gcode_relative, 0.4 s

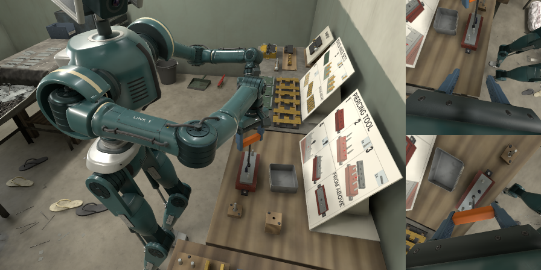R 450 37 976, 1 0 -100, -67 -74 -1, 79. L 420 259 970, 1 -57 -82, -100 -1 -1, 62. Base. Camera 498 -650 1548, -23 75 -62, 97 25 -6

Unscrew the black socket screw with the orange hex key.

T1 G91 G1 X1.0 Y0.5 Z-2.2 A0.2 B-0.1 C-26.9 S64.8
